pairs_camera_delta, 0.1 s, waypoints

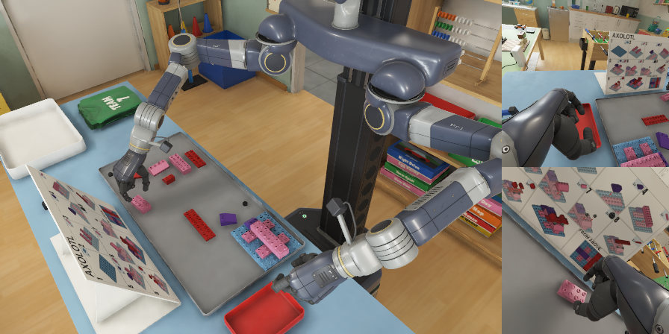R -340 78 1143, 5 74 67, -68 51 -52, 26, tips 15 18 124, 15 75 126, 6 44 74, -10 40 66, -21 39 60. L 74 218 800, -37 18 91, 74 -54 41, 15, tips 17 -26 107, 17 -67 108, 6 -44 74, -10 -40 66, -22 -39 59. Base. Camera 1649, -4 -74 -67

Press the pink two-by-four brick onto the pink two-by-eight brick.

R: position x=+0 y=+1 z=+0 grip=+1 thumb thumb_x=+0 thumb_y=-1 thumb_z=+0 index index_x=+0 index_y=-1 index_z=+0 middle middle_x=+0 middle_y=+0 middle_z=+0 ring ring_x=+0 ring_y=+0 ring_z=+0 little little_x=+1 little_y=+0 little_z=-1 | L: position x=-1 y=+1 z=+1 grip=+1 thumb thumb_x=+0 thumb_y=+1 thumb_z=+0 index index_x=+0 index_y=+0 index_z=+0 middle middle_x=+0 middle_y=+0 middle_z=-1 ring ring_x=+0 ring_y=+0 ring_z=+0 little little_x=+0 little_y=+0 little_z=+0 | base forward=+0 left=+0 turn_left=+0.0
